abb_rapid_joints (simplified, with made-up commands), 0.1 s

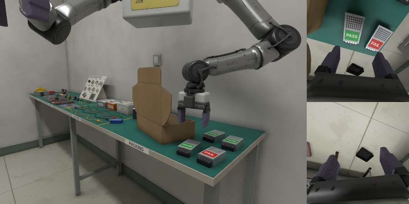R joints 47 14 -37 84 39 -115 38, 579 -132 398, 0 0 -100, 0 100 0, 94. L joints 9 42 -68 113 24 -78 46, 235 185 127, 0 0 -100, 36 93 0, 76. Torso joints 672. Base. Camera 838 205 292, -95 -26 -16, -27 96 0
T_ROB_R: MoveAbsJ [47.1,13.8,-37.4,84.3,39.1,-114.6,38.2], v10, fine, tool0;
T_ROB_R: g_MoveTo 94.0;
T_ROB_L: MoveAbsJ [9.3,42.2,-67.8,113.3,24.1,-77.6,45.7], v10, fine, tool0;
T_ROB_L: g_MoveTo 76.0;
Set_torso [671.8];
Set_base [0.0,0.0,0.0];

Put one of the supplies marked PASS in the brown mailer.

T_ROB_R: MoveAbsJ [47.1,13.8,-37.4,84.2,39.1,-114.5,38.2], v10, fine, tool0;
T_ROB_L: MoveAbsJ [8.5,39.6,-70.6,107.4,21.3,-72.9,45.1], v300, fine, tool0;
Set_base [-0.1,0.0,0.0];
